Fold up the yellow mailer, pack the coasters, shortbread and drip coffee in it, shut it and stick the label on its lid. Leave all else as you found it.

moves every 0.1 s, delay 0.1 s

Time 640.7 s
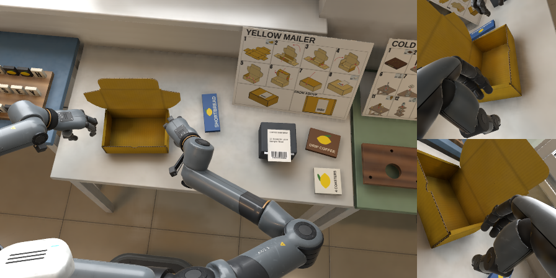C568 R475794368502597526445480581041t517518623i526576624m506576624r487540567e553738276 L397794368499600499411499454037t517480623i526427625m506426624r487460567e321711298

R505496493503518503500 L491501479500483499500
R506495494503518503500 L491500478500483500500
R506495493503517502500 L491500479500483500500
R506495493503517502500 L491500479500483500500
R505496493503517503500 L491500479499483500500
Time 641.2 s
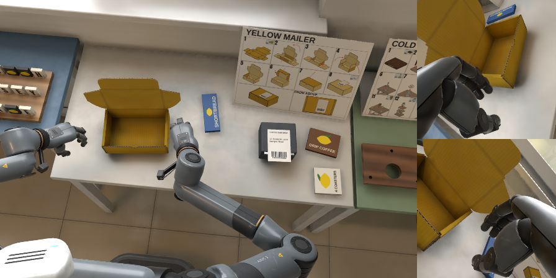C568 R478791364506595530476473593041t517518623i526576624m506576624r487540567e551748269 L392794357499600499431499428037t517480623i526427625m506426624r487460567e315708285

R506496494503518503500e492514496 L491500481499484500500
R506496493503518502500 L495500489500490500500
R506495493502517502500
R514495492500515502500
R524495490498512502500
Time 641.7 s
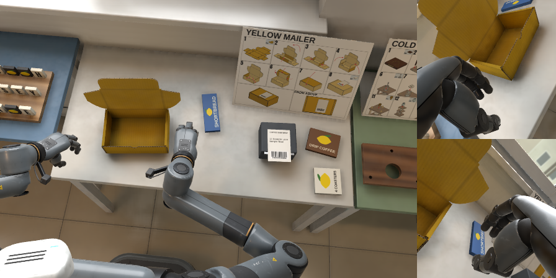C568 R482789360511594531510467594041t517518623i526576624m506576624r487540567e547756266 L389794350500600499446499416037t517480623i526427625m506426624r487460567e312706278

R535494486495509503500e517485481
R544493484493507503500e524474476
R549493485492505503500
R550494488491505503500
R550494487491505503500
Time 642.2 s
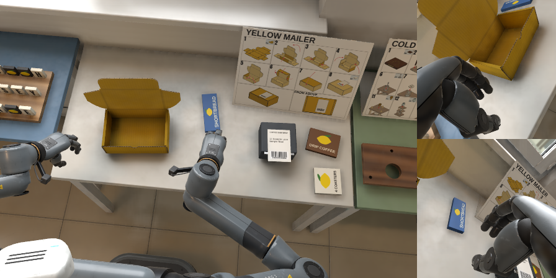C568 R508785351509598517527481594041t517518623i526576624m506576624r487540567e558743252 L389794351500600499446499416037t517480623i526427625m506426624r487460567e312706278

R550493483492505503500e518454472
R549491479492506503500
R548490478491506503500
R548491479491505503500
R548492482492505503500e499460477 Le500499500
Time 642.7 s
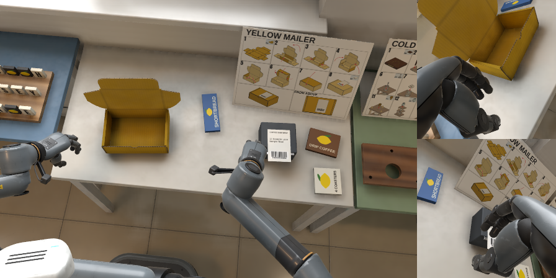C568 R532781341504600502536496593041t517518623i526576624m506576624r487540567e564721239 L389794351500600499446499416037t517480623i526427625m506426624r487460567e312706278

R548493484492505503500e497487476 Le500500500
R549495483492505503500
R548502480495501501500
R545510477499497500500
R543516475501495500500
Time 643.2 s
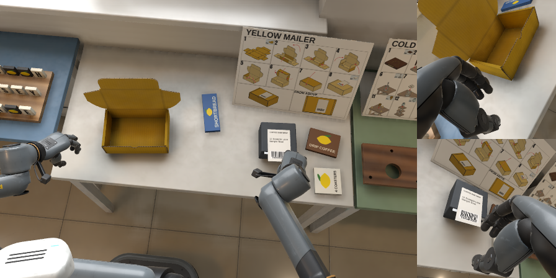C568 R557780331498600491540509591041t517518623i526576624m506576624r487540567e563715225 L389794351500600499446499416037t517480623i526427625m506426624r487460567e312706278

R542519475502494499500e490510472
R542521475502493499500e491504477
R541521474502493500500e492504482
R541521474503493500500e493503485
R542520475503493499500e494509490
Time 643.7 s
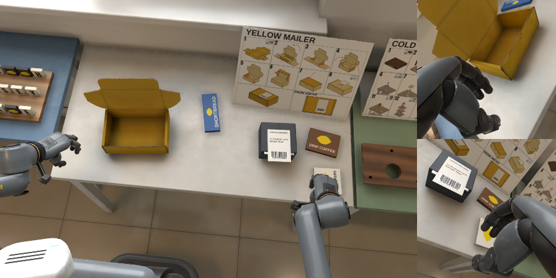C568 R581791317499600494528506596041t517518623i526576624m506576624r487540567e557720211 L389794351500600499446499416037t517480623i526427625m506426624r487460567e312706278

R542520475502493499500e494515493
R541521475502493500500e496514497
R541521475502493500500
R539518477502493499500
R523511485
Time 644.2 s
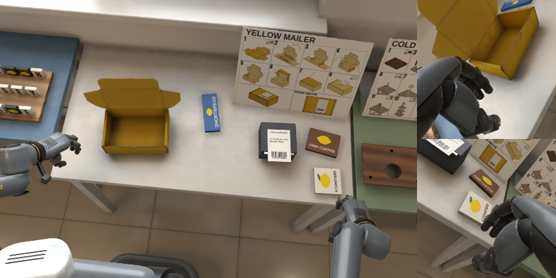C568 R604802303499600499515501599041t517518623i526576624m506576624r487540567e555727208 L389794351500600499446499416037t517480623i526427625m506426624r487460567e312706278

R507504495
hold
hold
R500499500500499500500
hold
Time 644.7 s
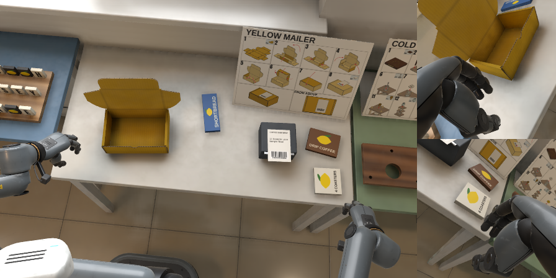C568 R607804301500600500513500599041t517518623i526576624m506576624r487540567e555730209 L389794351500600499446499416037t517480623i526427625m506426624r487460567e312706278

R500500500 L500499499
L500498498
L500499498
hold
hold
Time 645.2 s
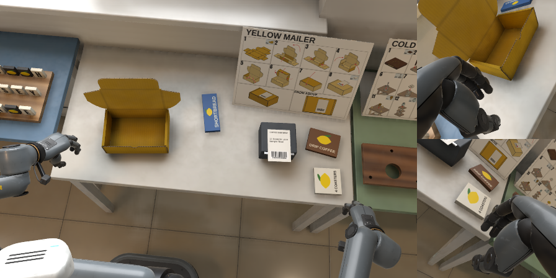C568 R608804301500600500512500599041t517518623i526576624m506576624r487540567e555730209 L389793350500600499446499416037t517480623i526427625m506426624r487460567e312706278

hold
R500500500t500499501i500501501m500500501
Rt500493501i501508502m500505501r500499505
Rt500482501i502519502m500515502r500501524
Rt500474499i502523500m500525501r499527549
Rt500475497i502521497m500525499r496554549
Ri501513497m500517498r495564529
Rr497538508
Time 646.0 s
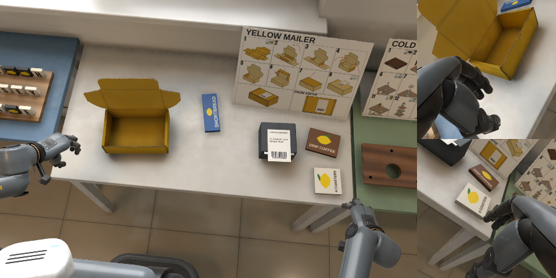C568 R608804301500600500512500599089t516494624i528600625m506599626r486561615e555730209 L389793350500600499446499416037t517480623i526427625m506426624r487460567e312706278

Rr498517498
Rm500501500r499508498
Li500499500
Lt500506502i501491502m500496501r500501503
Rr500501500 Lt500518502i502479502m500485502r500500521
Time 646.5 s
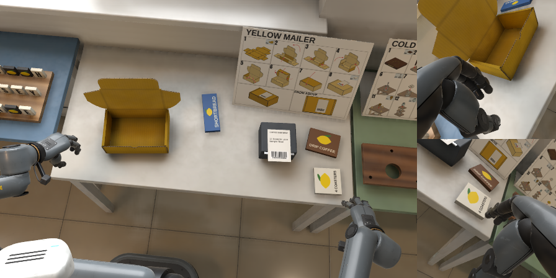C568 R608804301500600500512500599096t516487622i529606623m506607624r482606621e555730209 L389793350500600499446499416037t517480623i526427625m506426624r487460567e312706278

Lt500527500i502475500m500475502r499477547
Lt501526497i502479497m500475500r496442550
Li501486497m500480498r495440532
Li501492498r496458509
Lr498480498
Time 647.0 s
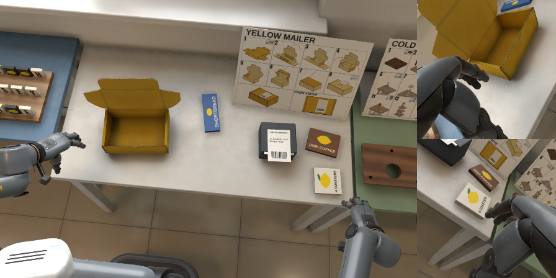C568 R608804301500600500512500599096t516487622i529606623m506607624r482607621e555730209 L389793350500600499446499416095t517509623i529398624m506398626r484414623e312706278

Lr499490498
Lt500501500
B502500501
Lr500499500 B512500506
B527500513
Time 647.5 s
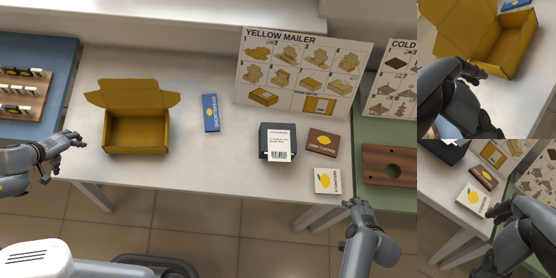C568 R608804301500600500512500599096t516487622i529606623m506607624r482607621e555730210 L389793350500600499446499416096t517513622i529394623m506393625r482393621e312706278

B540501520
B545501523
R499501504 B540501520
R500499498 B527500512
B511500504
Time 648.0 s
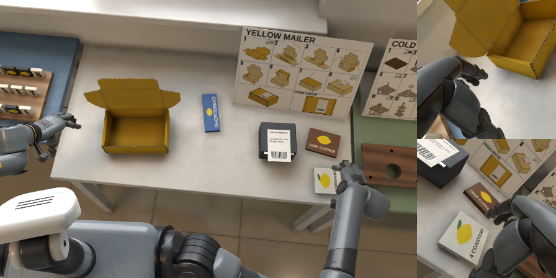C568 R604805334500600499505501600096t516487622i529606623m506607624r482607621e557730237 L382794368500600499452499413096t517513622i529394623m506393625r482393621e311706289

hold
hold
hold
hold
hold
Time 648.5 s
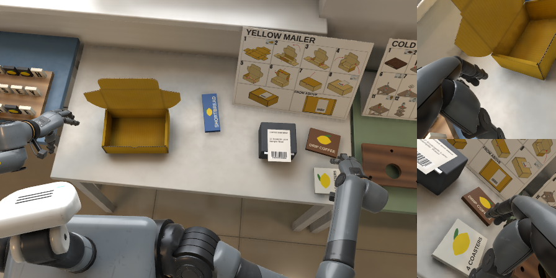C568 R603804336500600500505500600096t516487622i529606623m506607624r482607621e558730241 L381793369500600499452499412096t517513622i529394623m506393625r482393621e310706291

hold
hold
hold
hold
hold
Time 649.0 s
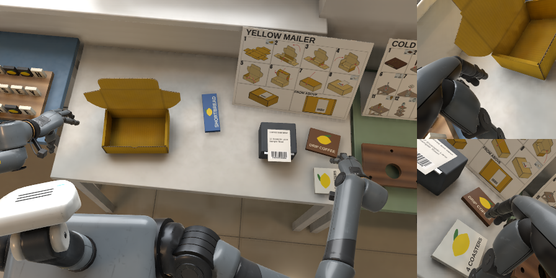C568 R603804336500600500505500600096t516487622i529606623m506607624r482607621e558730241 L381793369500600499452499412096t517513622i529394623m506393625r482393621e310706291

R493517503
R488534506
R490535505
R495528503
R498521501501500499500
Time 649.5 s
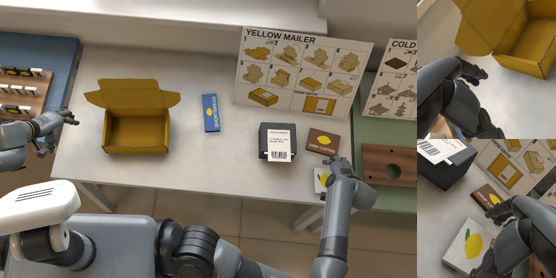C568 R600815338500600499505501600096t516487622i529606623m506607624r482607621e557735243 L381793369500600499452499412096t517513622i529394623m506393625r482393621e310706291

R499514499
R499508499
hold
hold
hold
hold
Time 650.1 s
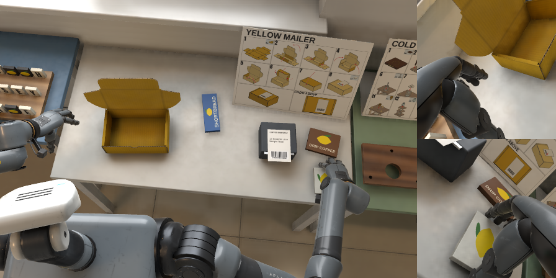C568 R599822338500600501505499600096t516487622i529606623m506607624r482607621e556739245 L381793369500600499452499412096t517513622i529394623m506393625r482393621e310706291

hold
R501499498
R502499497
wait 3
Rt500511502i499491501m500495500r500495500
Rt500512502
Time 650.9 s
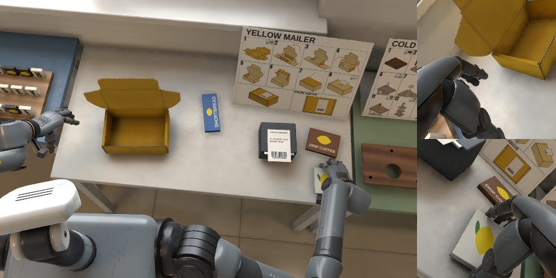C568 R600822337500600500505500600096t516487622i529607623m506607624r482607621e556739244 L381793369500600499452499412096t517513622i529394623m506393625r482393621e310706291

Ri499492501m500495500r500495500
Rt500502500i500499500m500495500r500495500
Rm500495500r500495500
Rm500495500r500495500
Rt500505501i500497501m500499500r500499500
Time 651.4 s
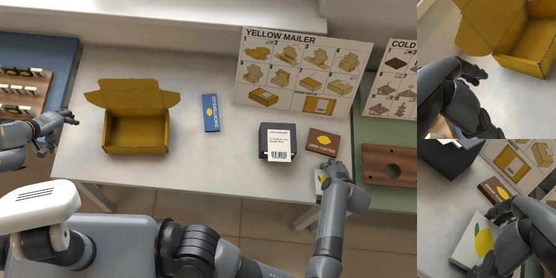C568 R600822337500600500505500600088t517495623i528599624m506600624r483599621e556739244 L381793369500600499452499412096t517513622i529394623m506393625r482393621e310706291

Rt500513502i499493501m500499500r500498500
Rt500521502i499489502m500497501r500497501
Rt501523502i499488502m500494501
R500495501r500496501
R499485502i499488501m500494500
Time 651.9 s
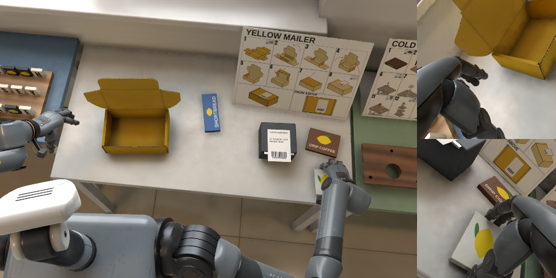C568 R600822337500600500505500600084t516497624i528598625m506599625r483599621e556739244 L381793369500600499452499412096t517513622i529394623m506393625r482393621e310706291

R497473502500499500500e504483494
R493464499500497500500e503478489
R488460496500495500500e501479486
R482460495500493501500e499481485
R474466497500491501500
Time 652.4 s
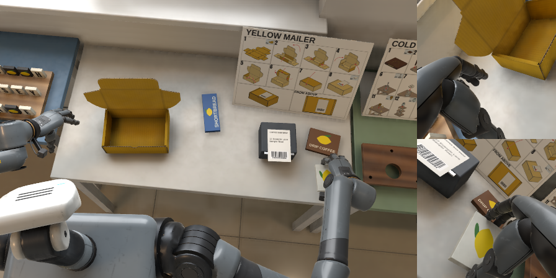C568 R597806337501600500500500600084t516497624i528597625m506598625r483599621e557730239 L381793369500600499452499412096t517513622i529394623m506393625r482393621e310706291

R462478502500489500500e495497488
R453489505499487500500e493508490
R449494506499486501500
R448495507500486501500
R448497507500486500500
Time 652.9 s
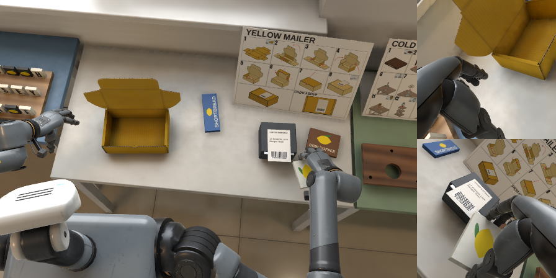C568 R575795338500600500479500598084t516497624i528597625m506598625r483599621e554728233 L381793369500600499452499412096t517513622i529394623m506393625r482393621e310706291

R448496507500486500500
R447496507500486501500
R448497508500486501500e506495509
R449498510500486501500e509494515
R449499513500486501500e511495521
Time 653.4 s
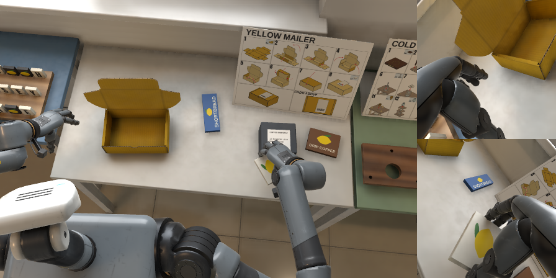C568 R546794342501600500454500589084t516497624i528597625m506598625r483599621e556727235 L381793369500600499452499412096t517513622i529394623m506393625r482393621e310706291

R450501516500486501500
R450502518500486501500
R449502518501487501500
R450502518501487500500
R451502518501486500500
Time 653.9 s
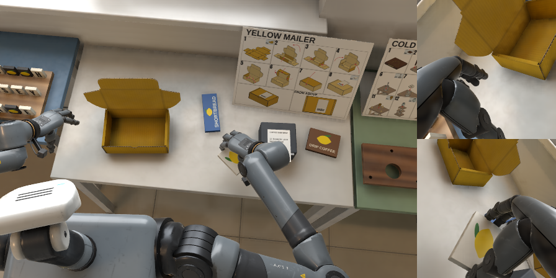C568 R518794351500600500432500573084t516497624i528597625m506598625r483599621e562725252 L381793369500600499452499412096t517513622i529394623m506393625r482393621e310706291

R450502518501486501500
R450502518500486501500
R450502518500486501500
R450502519501486501500
R449502518501486501500
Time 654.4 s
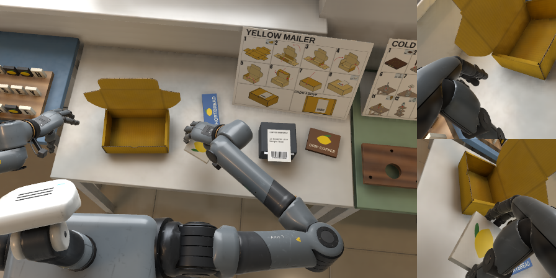C568 R491796360501600499415501553084t516497624i528597625m506598625r483599621e561736276 L381793369500600499452499412096t517513622i529394623m506393625r482393621e310706291

R450501518501487501500
R450501518500487501500
R450502518500486500500
R450502518501486500500
R452503517501487501500
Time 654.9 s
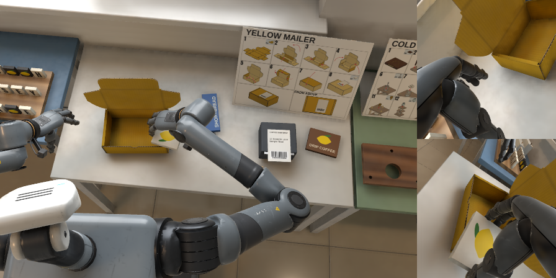C568 R463797370500600499404501528084t516497624i528597625m506598625r483599621e547751301 L381793369500600499452499412096t517513622i529394623m506393625r482393621e310706291

R453504515501487501500
R454504515501487500500
R462503512500489500500
R480502506500494501500
R495500501
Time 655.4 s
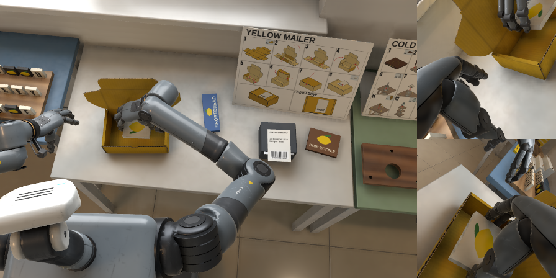C568 R438800379501600499400501504084t516497624i528597625m506598625r483599621e527754321 L381793369500600499452499412096t517513622i529394623m506393625r482393621e310706291

hold
hold
hold
hold
R500500501
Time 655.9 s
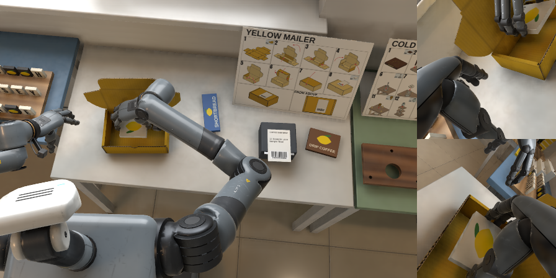C568 R437800379500600500400500503084t516497624i528597625m506598625r483599621e526754321 L381793369500600499452499412096t517513622i529394623m506393625r482393621e310706291

R500500502
hold
hold
R500509501
R500518502
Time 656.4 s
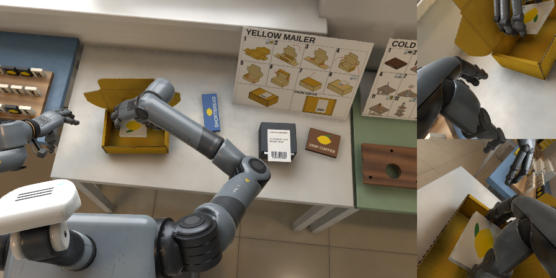C568 R437800380500600500400500503084t516497624i528597625m506598625r483599621e526754322 L381793369500600499452499412096t517513622i529394623m506393625r482393621e310706291

R500523502
R500524500
R500524499
R500523500
R500520500
